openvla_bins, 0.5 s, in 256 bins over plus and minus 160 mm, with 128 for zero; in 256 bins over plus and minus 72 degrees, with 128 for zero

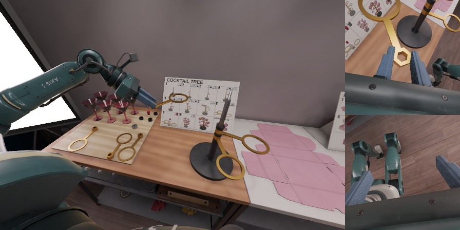R 305 171 85, 0 83 56, 90 24 -35, 110. L -74 -47 427, 73 49 47, 15 56 -81, 27. Base. Head 25 34. Camera 496, 0 -83 -56

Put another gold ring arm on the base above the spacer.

128 128 128 128 128 128 255 213 102 92 128 135 132 1 128 128 128 128 128
